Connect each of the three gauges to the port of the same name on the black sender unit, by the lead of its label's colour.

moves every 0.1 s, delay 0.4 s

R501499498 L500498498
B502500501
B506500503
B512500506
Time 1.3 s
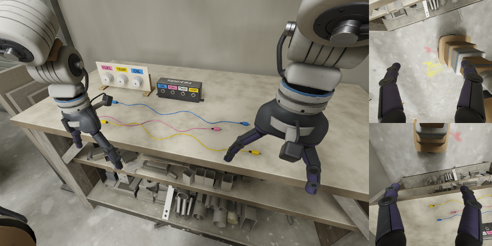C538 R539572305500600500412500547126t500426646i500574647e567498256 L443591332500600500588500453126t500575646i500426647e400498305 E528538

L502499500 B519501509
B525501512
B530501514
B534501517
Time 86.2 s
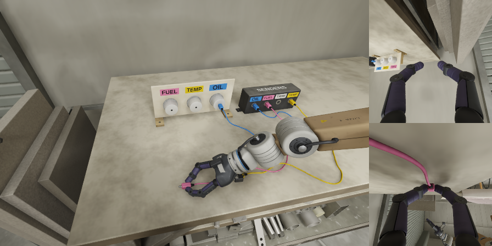C540 R504623324424564498503500400009t500488645i500514646e606550311 L390573322512565575401501515029t500523646i500478647e359538221 E489540

Rt500515494i500476488
Rt500514494i500476488
Rt500515493i500475487
R500497499t500520490i500469482
R500489500500503500500t500519491i500470483
R500478501500506500500t500513494i500478489
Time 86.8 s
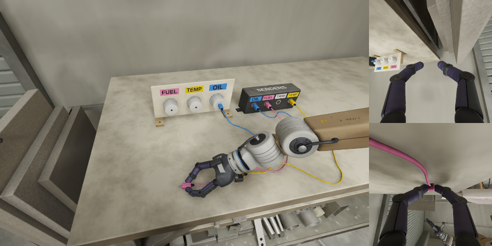C540 R504623324424564498503500400009t500488645i500514646e606550311 L390573322512565575401501515029t500523646i500478647e359538221 E489540

R499469506500510500500
R496466512500513500500
R494468519500516500500
R492474525500518500500
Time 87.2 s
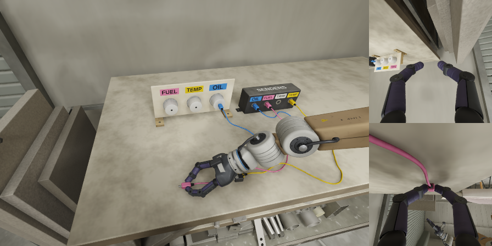C540 R504621324424564499501500400009t500488645i500514646e606549311 L390573322512565575401501515029t500523646i500478647e359538221 E489540

R490482529500518500500e484486508
R490488531501517500500
R491491532501518500500
R491493530500518500500
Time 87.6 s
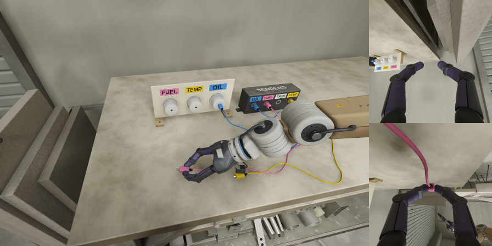C540 R503608330425565513482500402009t500488645i500514646e607543310 L390573322512565575401501515029t500523646i500478647e359538221 E489540

R492495528500518500500t500516492i500473485
R493496526500518500500t500520490i500469482
R494497524500518500500t500523488i500465478
R496498521501518500500t500519490i500469482
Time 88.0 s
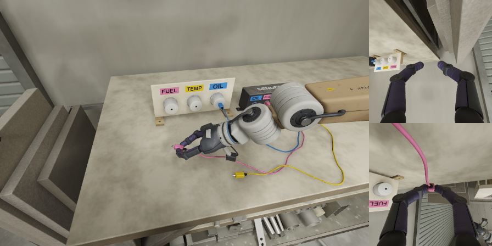C540 R498601344431565533457500410009t500488645i500514646e599537314 L390572322512565575401501515029t500523646i500478647e359538222 E489540

R497498518501518500500t500522488i500465478
R497498516500518500500t500525486i500461474e466493506
R498498514500518500500t500528483i500458469
R498499513500518500500t500529482i500456468
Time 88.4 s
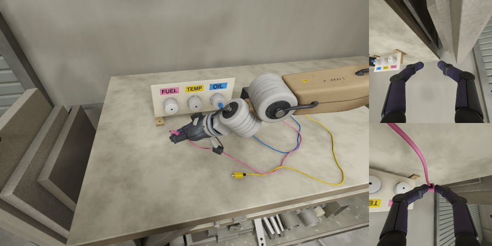C540 R495600356442565549434499424009t500488645i500514646e589536318 L390572321512565575401501515029t500523646i500478647e359538221 E489540

R498503514500518500500
R498504515500518500500
R498507516500518499500
R497509517501516499500
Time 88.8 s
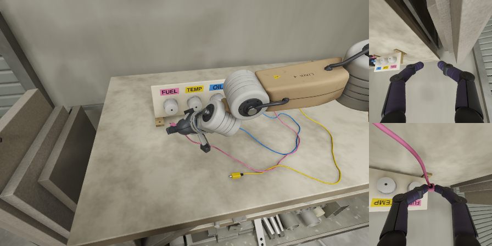C540 R494601364457565563417500444008t500489645i500514646e576534320 L390573321512565575401501515029t500523646i500478647e359538221 E489540

R497510516501513500500
R498510514500510500500
R499507511500507500500
R500505507500504500500t500527485i500459471
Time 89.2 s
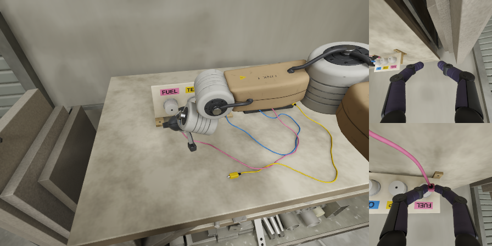C540 R493603372476565572405500468008t500489645i500514645e561536320 L390573321512565575401501515029t500523646i500478647e359538221 E489540

R501502503t500524487i500462475
Rt500518491i500469482
R501499499t500512495i500477488
hold
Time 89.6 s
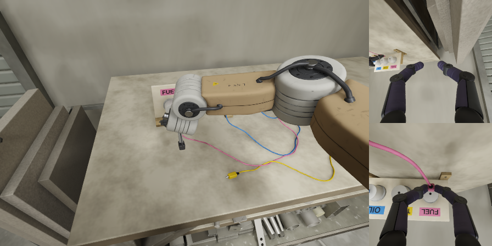C540 R492607378487565575402500483008t500489645i500514645e551541318 L391573321512565575401501515029t500523646i500478647e360538221 E489540

Ri500477489
hold
hold
R501494504500501501500
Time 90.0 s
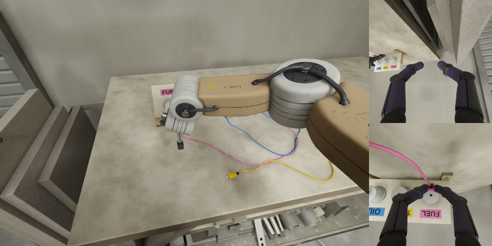C540 R491609380489565575401500485009t500488645i500514646e550542318 L391573321512565575401501515029t500523646i500478647e360538221 E489540

R500490510500502501500
R499490510499502500500
R500492508
R500495506
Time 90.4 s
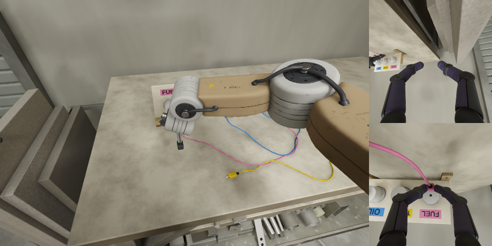C540 R491609380489565575401500485009t500488646i500513646e550542318 L391573321512565575401501515029t500523646i500478647e360538221 E489540

R501497506
R501498505
R500498504
R500499503
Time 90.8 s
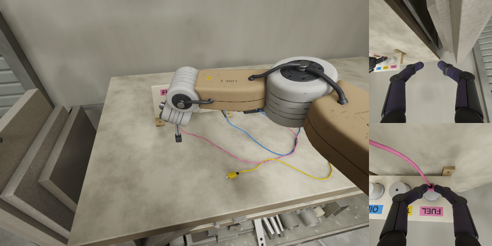C540 R491605384490566575401500487009t500488646i500513646e548541317 L391573321512565575401501515029t500523646i500478647e360538221 E489540

R501499503
R500499503
R500499504
R501499505t500517492i500473485
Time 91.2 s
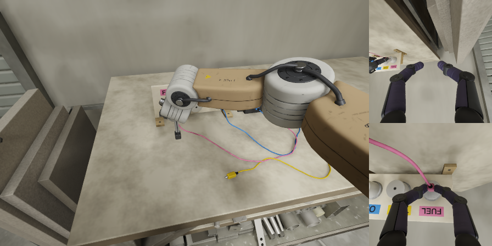C540 R490605387490566575401500487009t500488646i500513646e546541317 L391573321512565575401501515029t500523646i500478647e360538221 E489540

R500499507t500520490i500469482
R500499507t500523488i500466479
R500499507t500526485i500463475
R500499507t500529483i500459471
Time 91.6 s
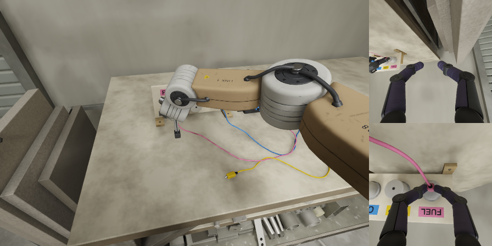C540 R490605389490566574401500487009t500487646i500513645e545541317 L390573322512565575401501515029t500523646i500478647e359538222 E489540

Rt500531480
hold
hold
hold
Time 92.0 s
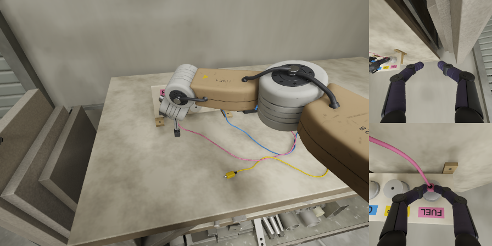C540 R489606390490566574401500487008t500488645i500512644e544542317 L390573322512565575401501515029t500523646i500478647e359538223 E489540

hold
R500499507
R500499508
hold
